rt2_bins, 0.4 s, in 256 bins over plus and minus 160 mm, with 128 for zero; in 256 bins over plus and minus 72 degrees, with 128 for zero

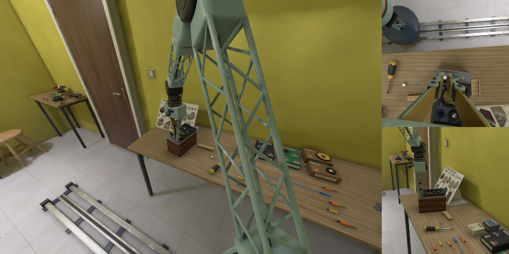R 771 -28 183, -1 0 -100, 87 49 0, 12. Base. Head -24 32. Camera 62 174 721, 77 -34 -54, -40 -92 0

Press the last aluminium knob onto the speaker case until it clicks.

0 105 95 148 129 126 121 198 128 128 128 128 128
